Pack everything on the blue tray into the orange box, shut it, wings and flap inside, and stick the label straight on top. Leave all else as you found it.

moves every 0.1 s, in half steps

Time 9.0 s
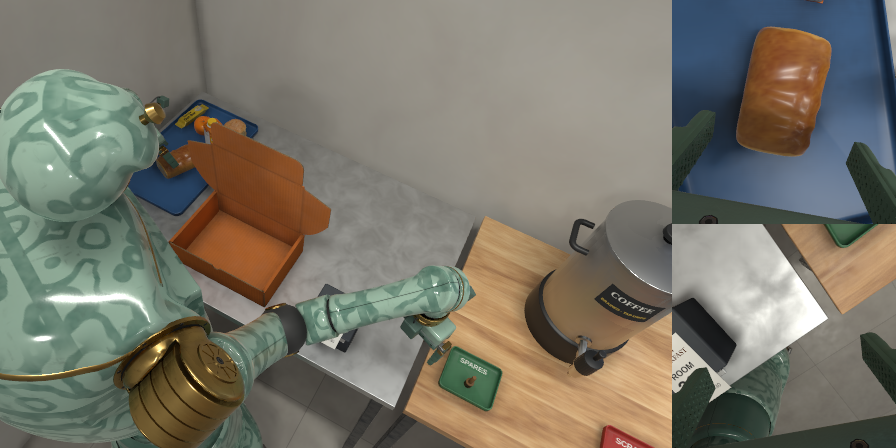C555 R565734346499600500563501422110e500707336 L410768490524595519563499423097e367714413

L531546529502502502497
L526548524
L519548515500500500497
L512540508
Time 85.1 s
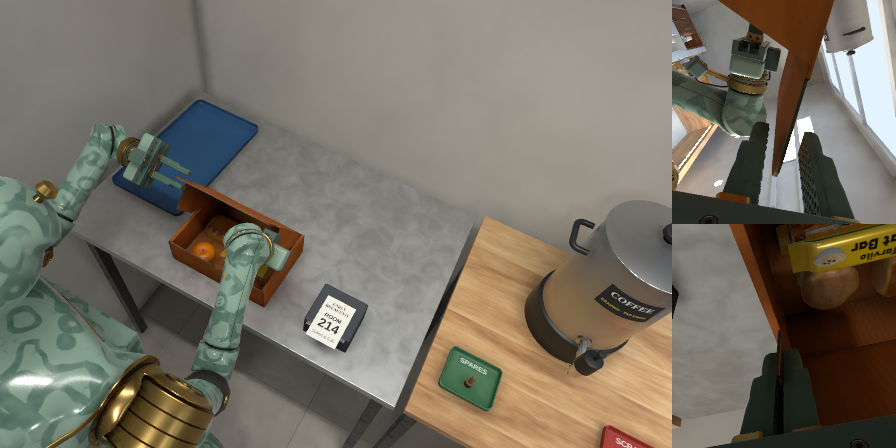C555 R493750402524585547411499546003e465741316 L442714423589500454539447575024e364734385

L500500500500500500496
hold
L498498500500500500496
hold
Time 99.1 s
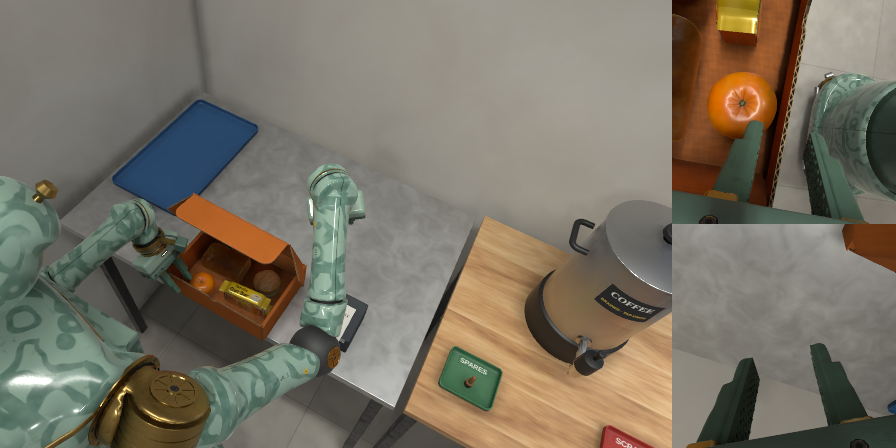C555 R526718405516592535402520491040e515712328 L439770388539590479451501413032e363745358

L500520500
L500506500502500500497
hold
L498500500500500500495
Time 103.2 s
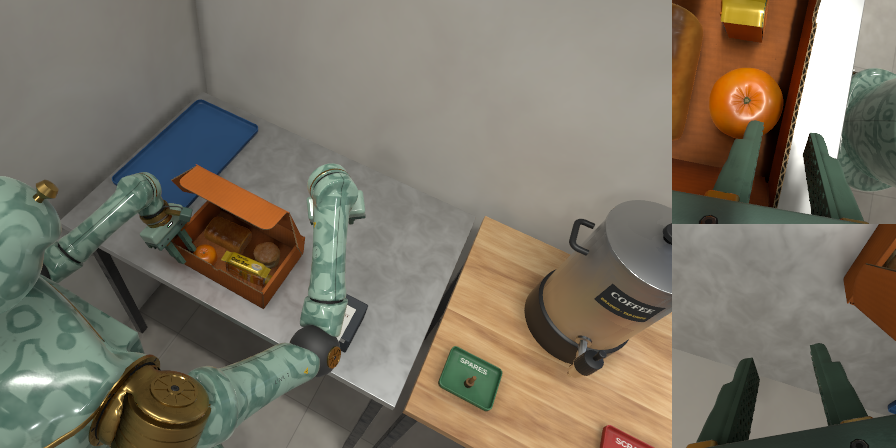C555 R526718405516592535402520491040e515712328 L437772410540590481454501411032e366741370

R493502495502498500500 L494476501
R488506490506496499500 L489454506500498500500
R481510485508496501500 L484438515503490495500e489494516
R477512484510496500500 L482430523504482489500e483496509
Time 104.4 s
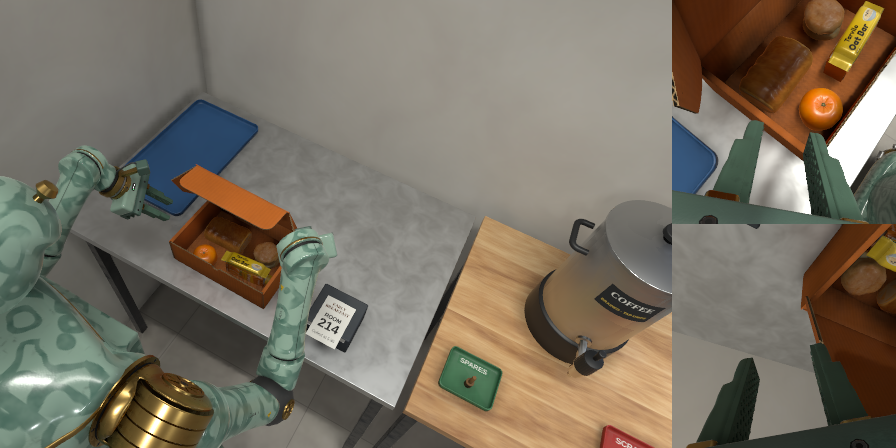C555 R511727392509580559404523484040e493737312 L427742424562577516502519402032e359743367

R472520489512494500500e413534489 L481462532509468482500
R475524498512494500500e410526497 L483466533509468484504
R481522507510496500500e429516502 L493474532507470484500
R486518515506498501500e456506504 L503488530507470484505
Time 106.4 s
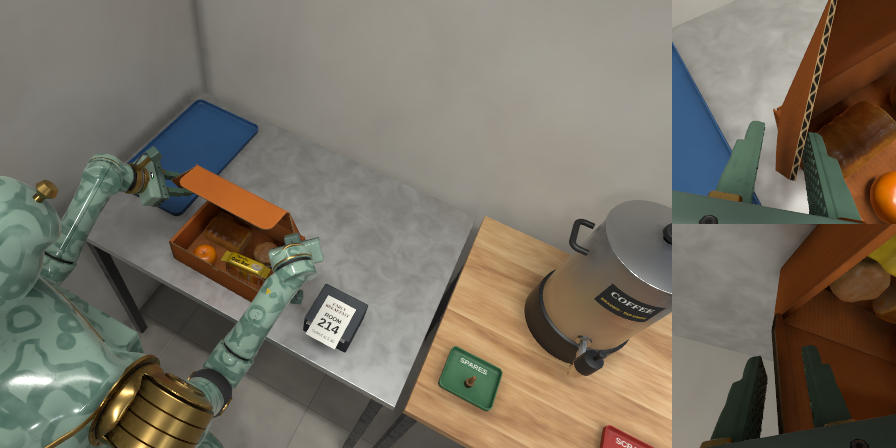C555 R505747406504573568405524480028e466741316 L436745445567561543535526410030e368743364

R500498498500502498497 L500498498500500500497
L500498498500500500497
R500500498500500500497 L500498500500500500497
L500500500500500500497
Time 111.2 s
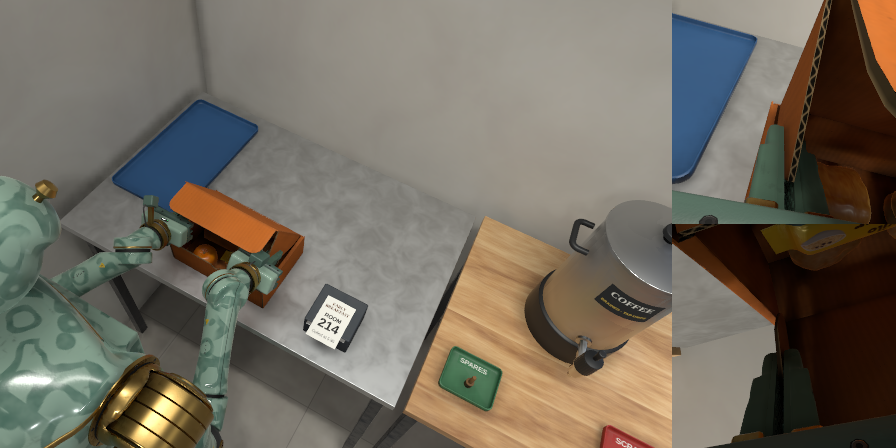C555 R493753404544549575414497552003e464747293 L440752435542533584590498456003e356746352

hold
hold
hold
R501498496
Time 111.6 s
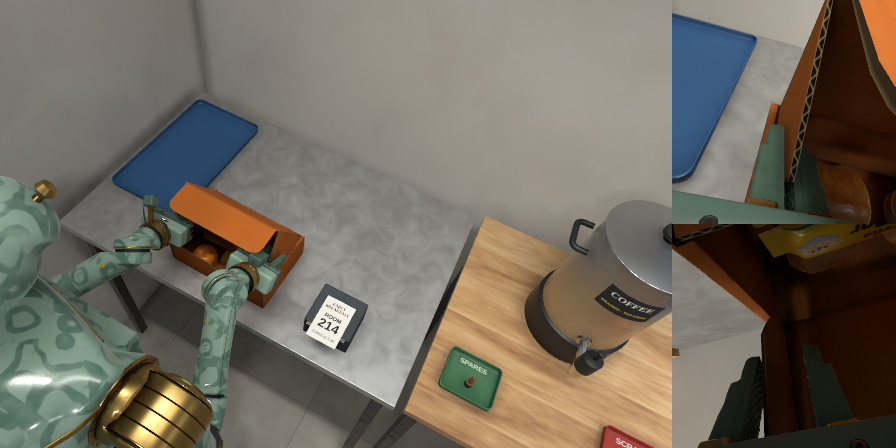C555 R493754404543550575414497551030e464747293 L440752435542534584590498456003e356746352

R491488481
R479478463
R474466442500500502500
R479454428499502504500
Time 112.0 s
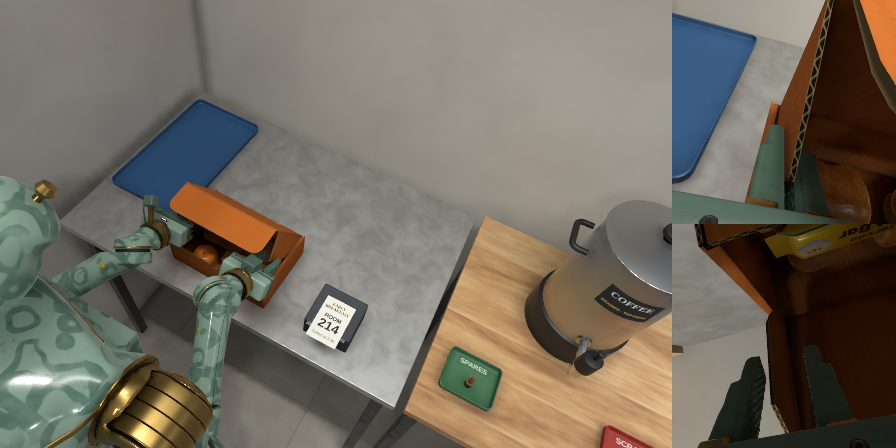C555 R489749396542550575414496551030e462747287 L440752435542534584590498456003e356746352

R518450438493502509500
R560448459489504516497
R569452490484504523500
R558458516480504528497
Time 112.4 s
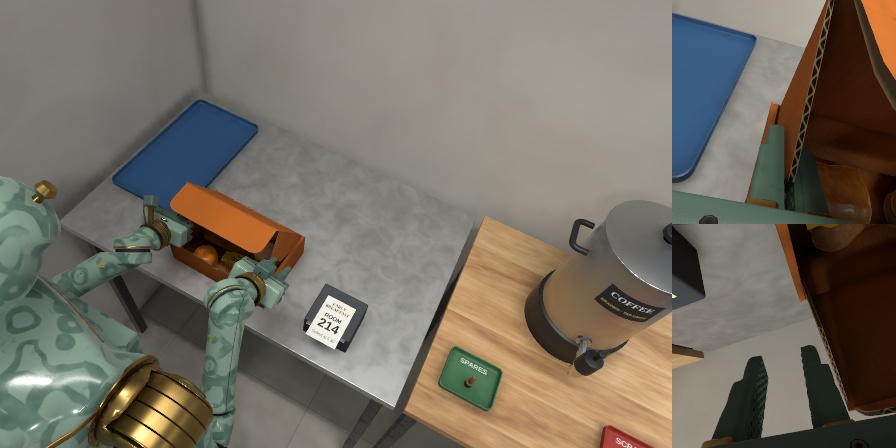C555 R498738387538561570416491553027e471747290 L440752434542534584590498456003e356746352

R539464540479506530500
R525468552479506532497
R516472558481506532500
R511476561481506532497
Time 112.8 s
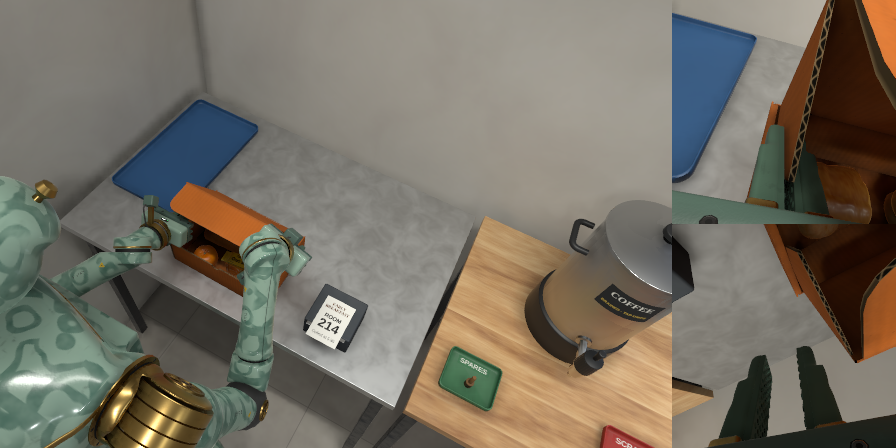C555 R504731398524578558422480559021e485739315 L440752434542534584590498456003e356746352

R497482563479506530500
R485486566479504530497
R466494571481504532500
R448506576483506531497
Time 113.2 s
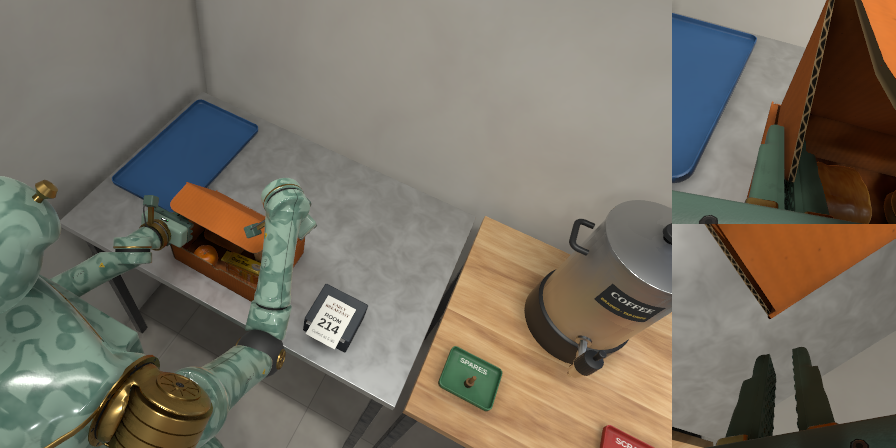C555 R500729413506590544429473565015e489726334 L440752434542534584590498456003e356746352

R437514578484506527500
R428518578484506527497
R426520578484504527500
R424520578486504525497e450426562
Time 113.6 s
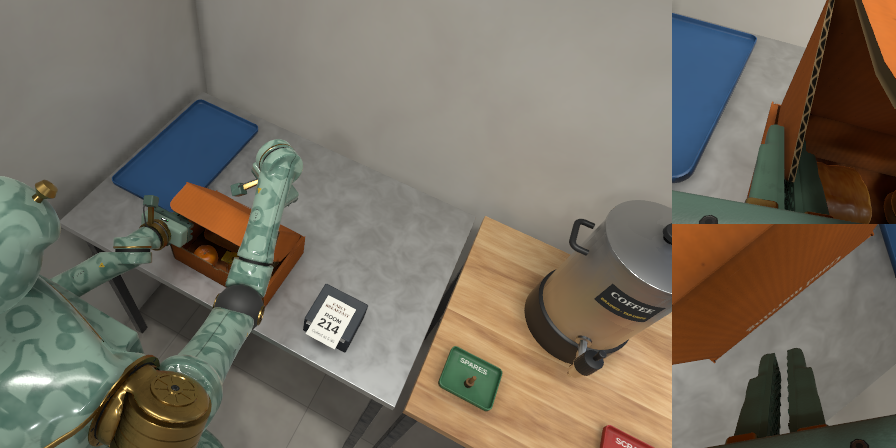C555 R485732430488594531438469572008e477713350 L440752434542534584590498456003e356746352

R425522572488504522500e459422554
R430524563488506522500
R426536541491504516500
R419552514497502509500e468500504
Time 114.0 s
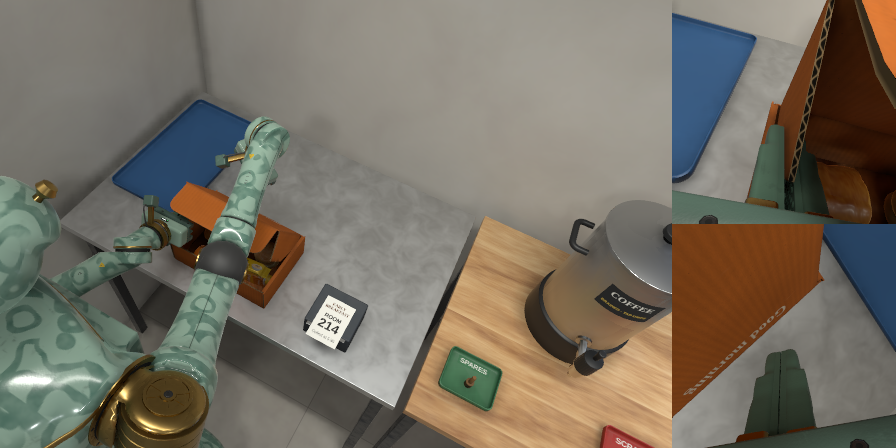C555 R469738442474594521445468577000e470695360 L440752435542534584590498456003e356746352

R434556493e473544484
R458544483e480554479
R479526483e487540486
R492512491500500502500
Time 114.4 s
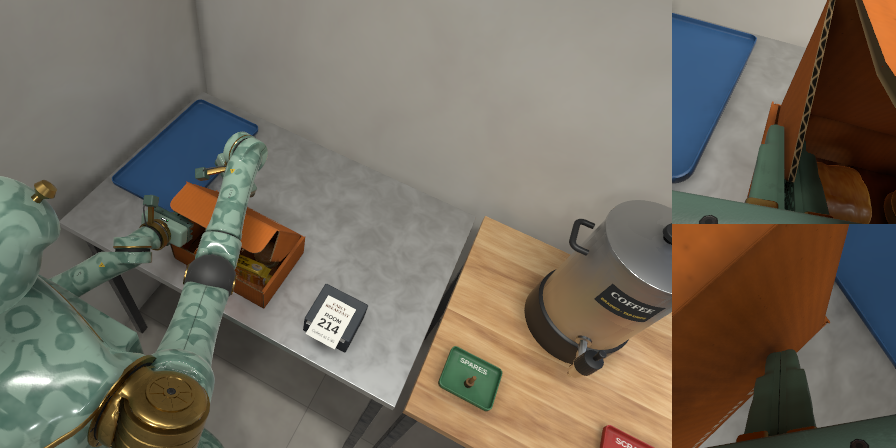C555 R459746440473594521446467577000e465704357 L440752435542534584590498456003e356746352

hold
hold
R498504498 L500500500498498502527
hold
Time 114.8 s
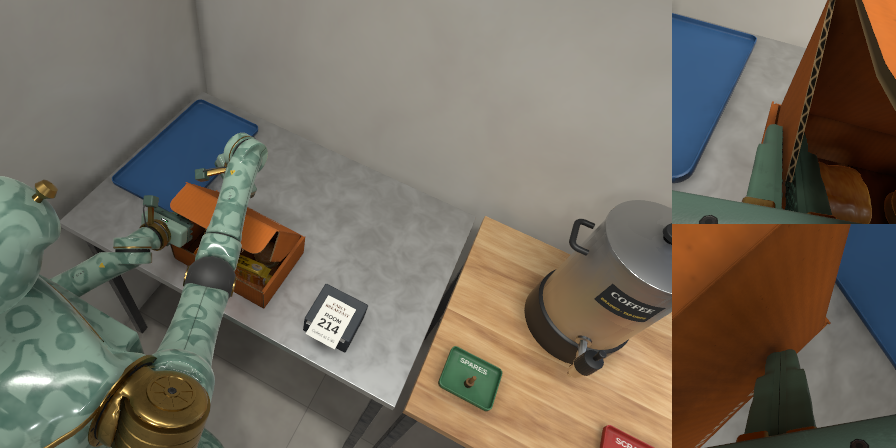C555 R459746440473594521446467577000e465704357 L440752434542534584590498456020e356746352

R498504498
hold
L498498498
L494492487
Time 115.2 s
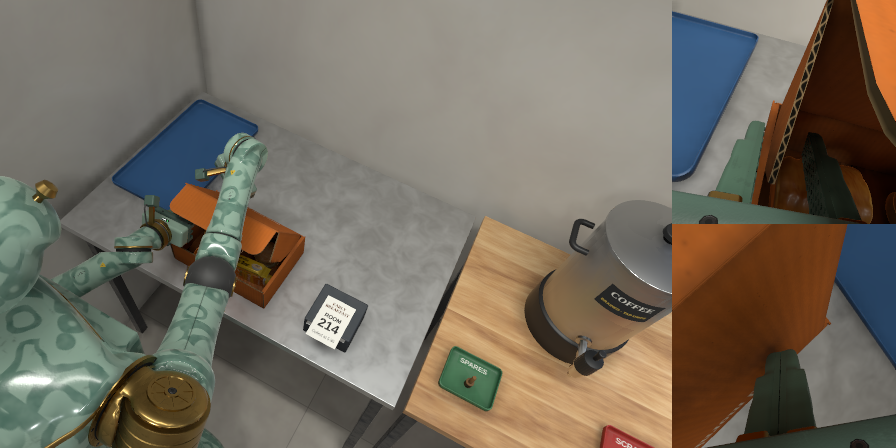C555 R458747440472594521446467577000e465704357 L440752434541535584590499457030e356746351

L485488472
L478484457
L473480452
L468480459
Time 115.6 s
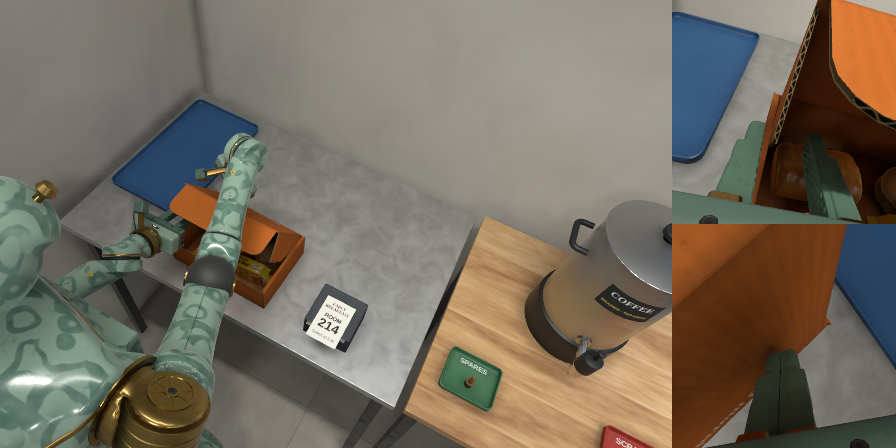C555 R458747440472594521446467577000e465704357 L436748426541535584590499457030e352747344

L468486469498504502500
R497504496 L475498474484518511500e459496519
R497504494500498500500 L483506473467532520497e462494549
R497504494 L491502463461540519500e475492555
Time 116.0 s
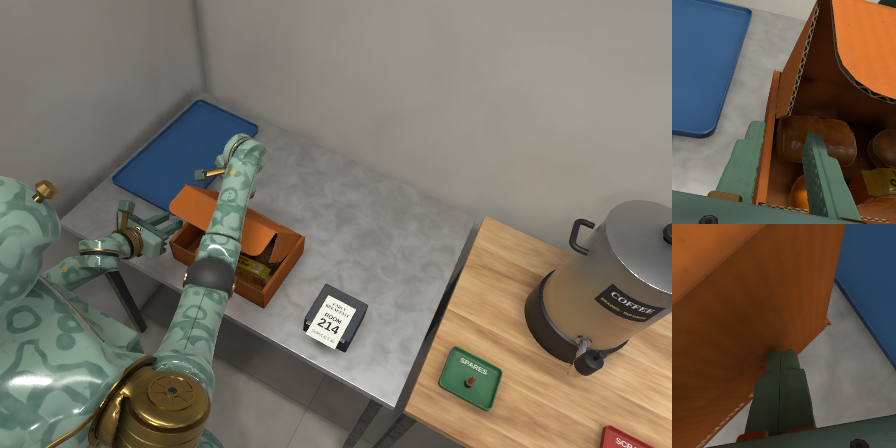C555 R458747439472594521446467577000e465705356 L430748419548548573584499446027e344746346

R499504494 L496492456458542513497
R499504494 L502482451456540506500
R499506494 L505472448457540499497
L507466450459538495500
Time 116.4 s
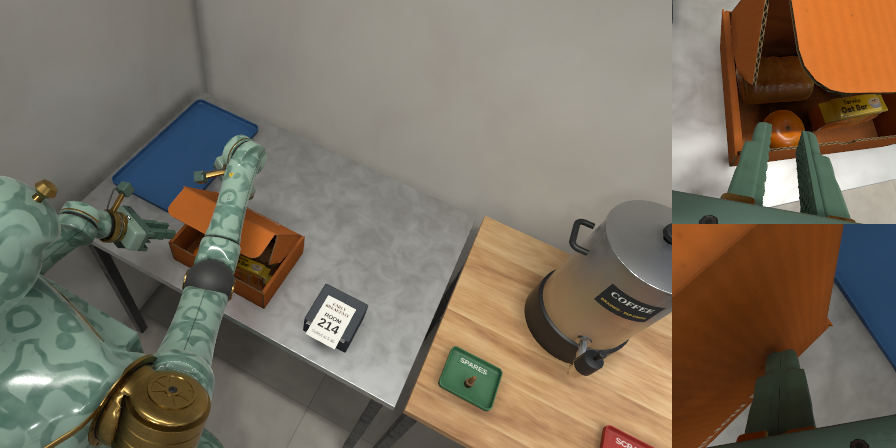C555 R458747439472594521446466577000e465706356 L431744409563568538564482425021e342744357

R499504496 L512460453459536489497
R499504496 L515454459463534484500
R499504494 L518452466466532480497
R499504496 L523450478469530475500
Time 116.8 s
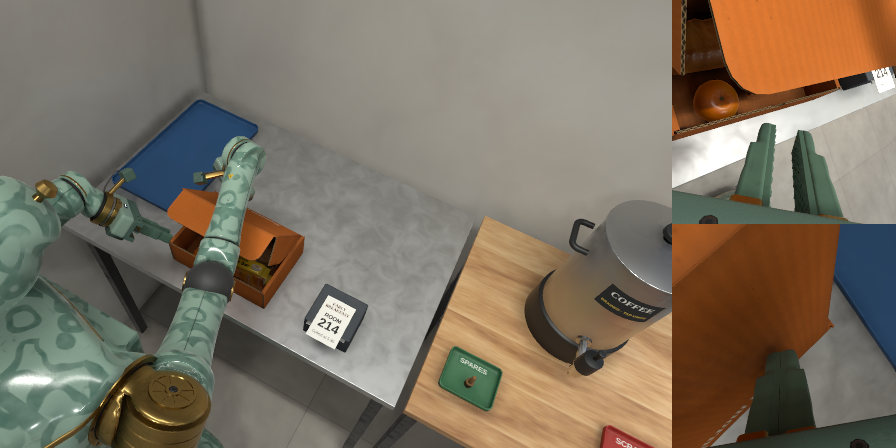C555 R457747438472594522446466577000e465707355 L434735400576565501540455420015e341741369

L525450490475528472497
L527452505480524469500e523498518
L530456521486518466497
L534462541491514461500
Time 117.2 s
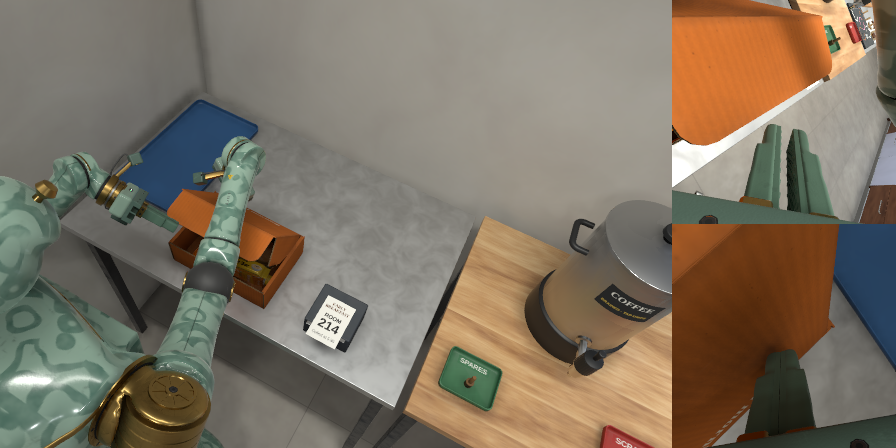C555 R457747438472594521446466577000e465707355 L440725401587545478513437423007e345740374

L533474549496508464497
L520496533498504478500
L506514511
L500514500
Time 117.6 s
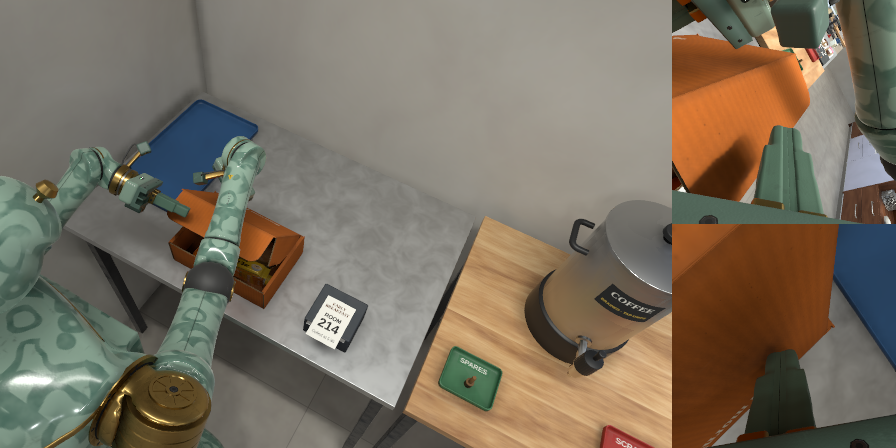C555 R457747438472594521446466577000e465707355 L444723408592529473498435424000e351740374

hold
hold
L500502498e505502493
R499506494 L499518496e505506483
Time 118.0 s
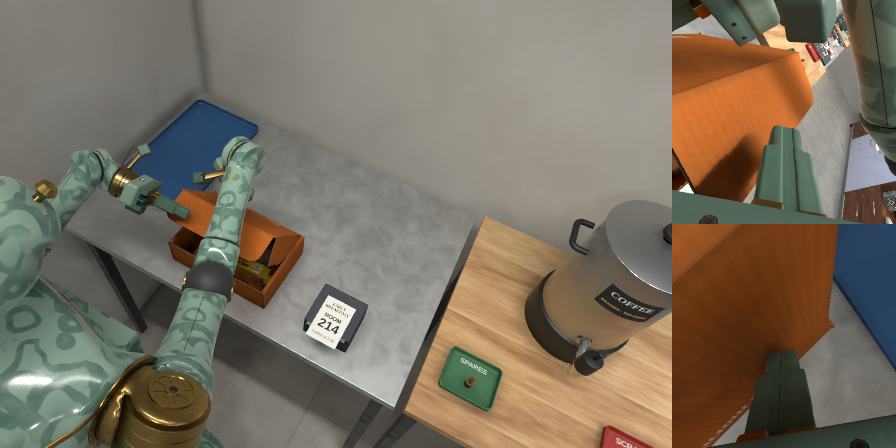C555 R457747438472594521446466577000e465707355 L444724408592529473498435424000e351741373

R496508490 L499534494500498500500e502510475
R494508489 L497542494e499512472
R494508489 L497542494e502510475
R494510489498498500500 L502544498
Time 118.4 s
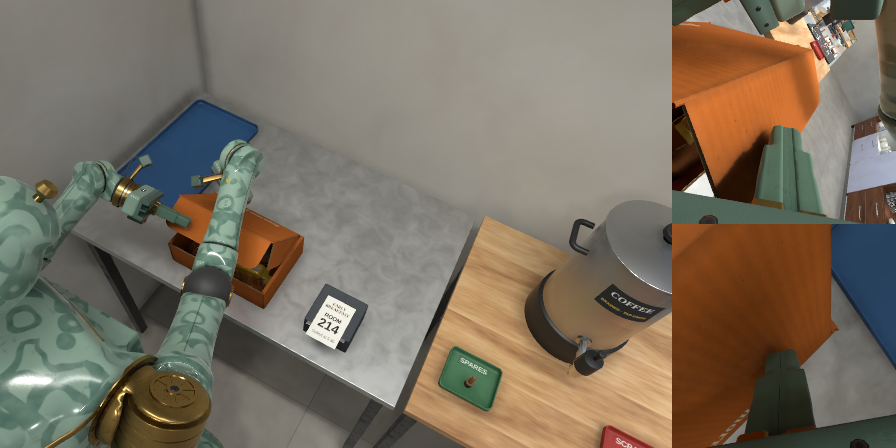C555 R456749436472594522446466577000e464710354 L444733407592529474499435424000e352743367

R494508489 L502544502
R494508489 L503536504510502498500
R496508490 L503528504519504495500
R497508492 L503522504527506493500
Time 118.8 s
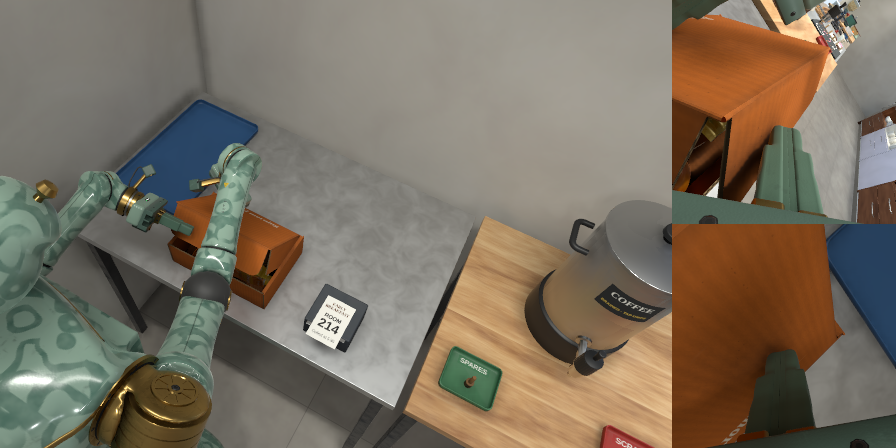C555 R456750435472594521445466576000e463711352 L444741407592529474496440420000e353744364

R497506492 L505520503531508493500
R497508492 L505520503531510491500e516502489
R497508492 L505518503531510491500e519502491
R497508492 L505516505533510490500
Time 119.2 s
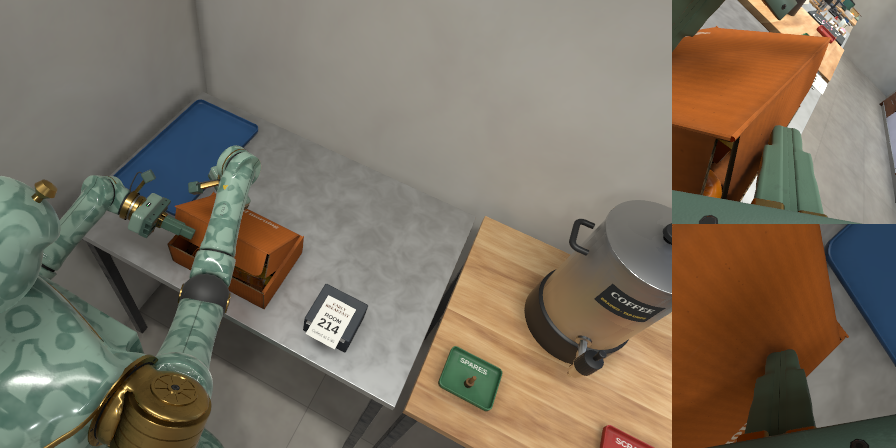C555 R455751434472594521445466576000e463712352 L444745408592529474486461409000e356744362

R497508492 L507516505533508492500
R495508493 L507516505525506494500
R494508491 L507514505517506495500
L507508505
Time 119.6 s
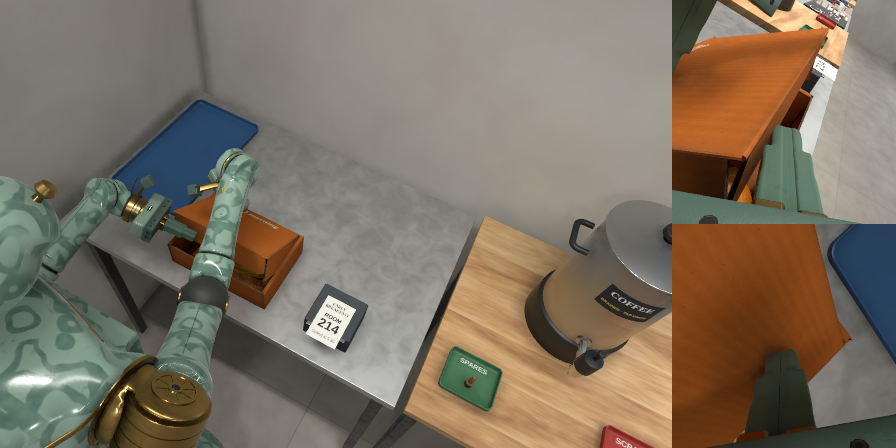C555 R455752433473594521445467576000e462714351 L445749409592529474479480404000e358744362

L507502503504500499500
R497504496
hold
R497506496 L504500499
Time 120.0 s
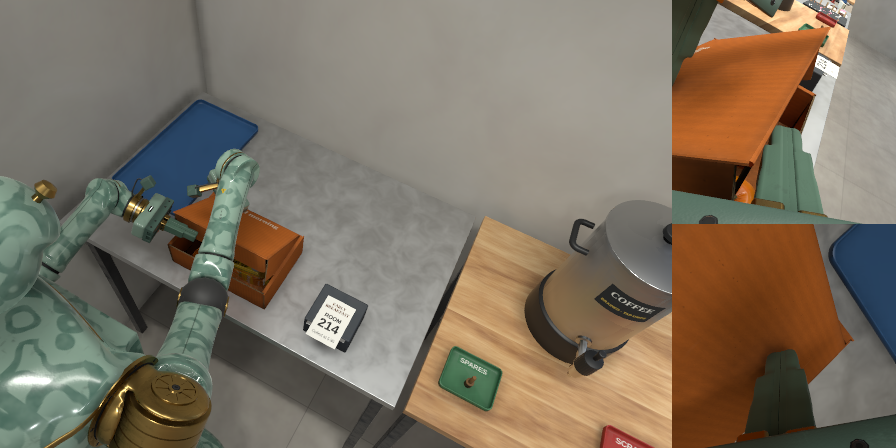C555 R455752433472594521445467576000e462714351 L445749409592529474479482404000e358744362

R494512491 L501512494
R491520483498498500500e503518485 L498524488500498500500
R489526482e509522482 L498528486
R486530480498498502500e503522483 L497528484500498500500
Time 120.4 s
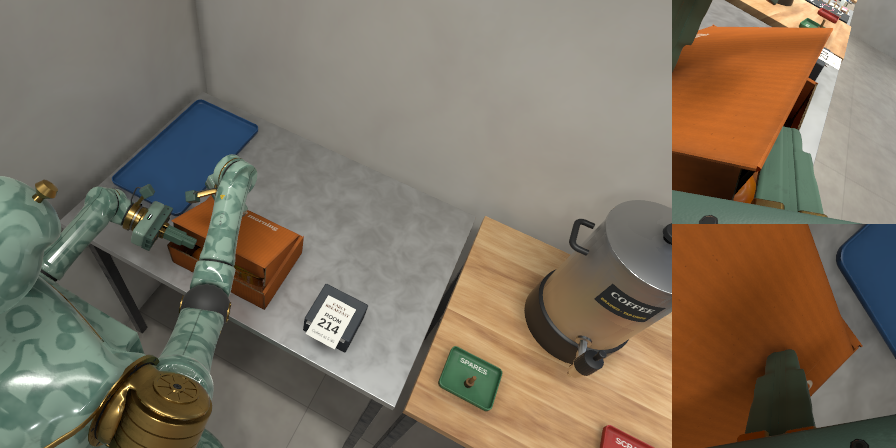C555 R454755431473594521444466576000e463717349 L444755407592529475480482404000e357745358

R487532482e499520484 L495526483500498500500
R489532484e500516486 L493518483
R492526487 L486500478
R492520491496498501500 L474482476
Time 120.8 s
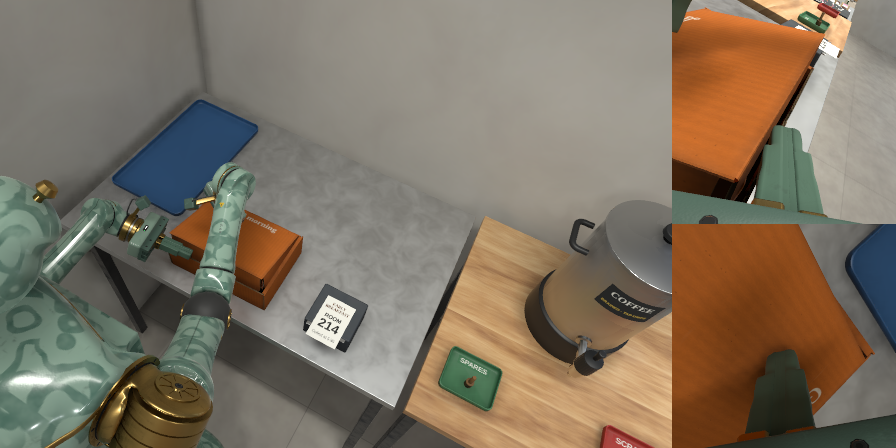C555 R452759429472594521444466576000e463720346 L441758402593529476480482404000e356746353

R492520491 L450468494e460500491
R495518495e503508493 L432462516e449496509
R497520494 L425458525e441490522
R499522496 L428460529e442486526
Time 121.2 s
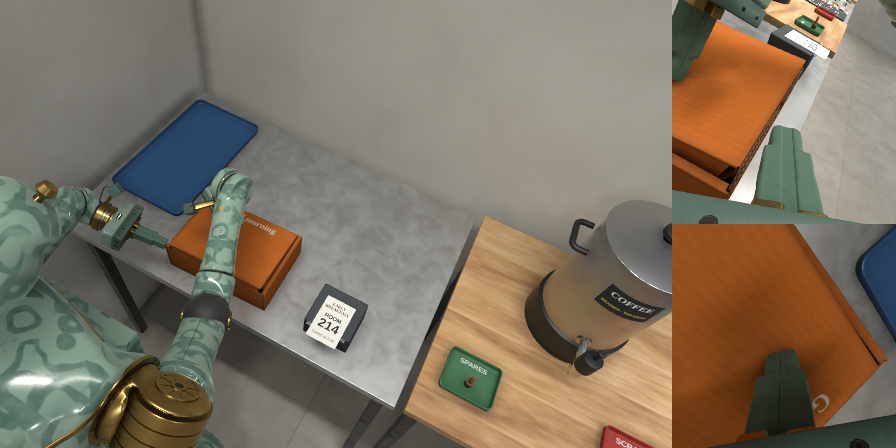C555 R452763428472594520443467575000e464721345 L427750405593529476481482404000e345745353

R499520496 L445470524
R499518496 L464480514
R500516498 L483490507
R500514498e506502499
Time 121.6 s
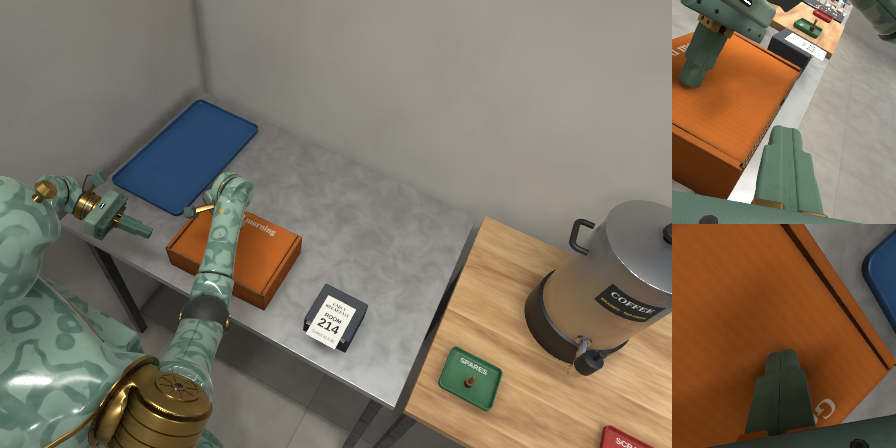C555 R452765428472594521443467575000e463721345 L420746408593529476480482404000e338743357

Re508504497
L500500500
hold
hold
R503488491499498496500 L516504509504496511500
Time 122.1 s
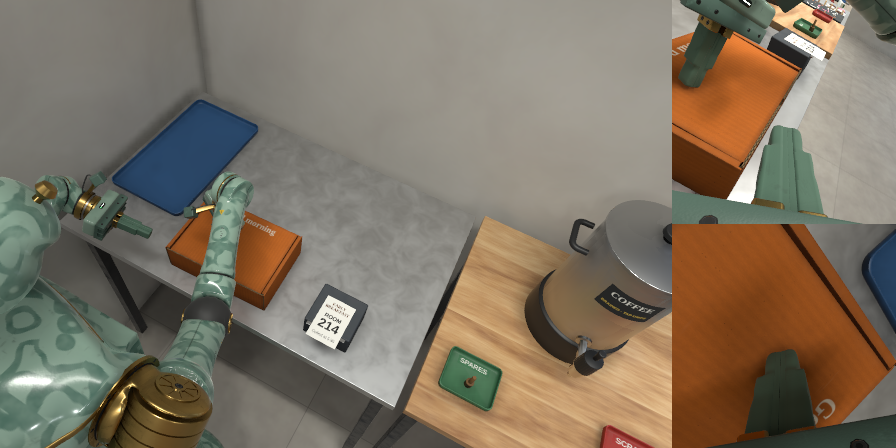C555 R452765428472594521443467575000e464721345 L420746408593529476480482404000e337743357

R511468480498492490507 L534508518508494523500
R531468456498478476500 L552508528512492534500
R547480433497466462509e549528465 L563512536516490544500e549492558
R553492422498460454500e551532455 L568512541519488550500e564488564
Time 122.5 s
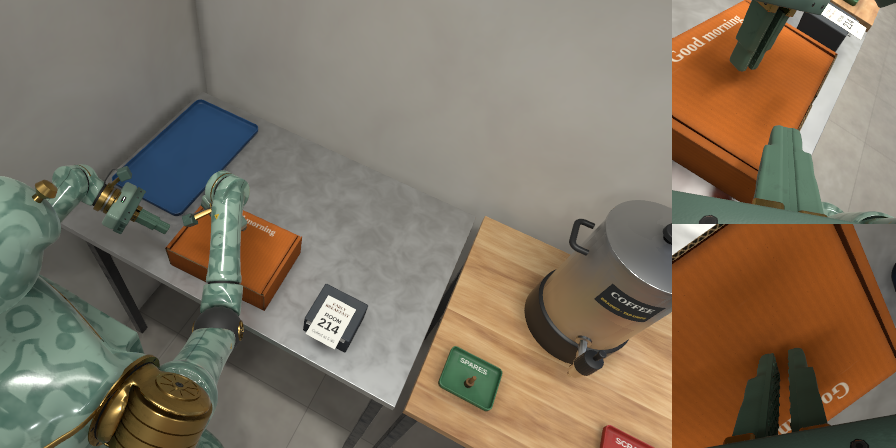C555 R458759419487598517428479566009e471726340 L430748414584553484490486401000e344742366

R555496421498458452500e559528453 L566512541519488550500e571480569
R555498421498458452500 L566512541519486550500e579472569
R555500421496458452504 L566510543519486551500e591464565
R557500421495458450500 L564508542519488550500e597458558
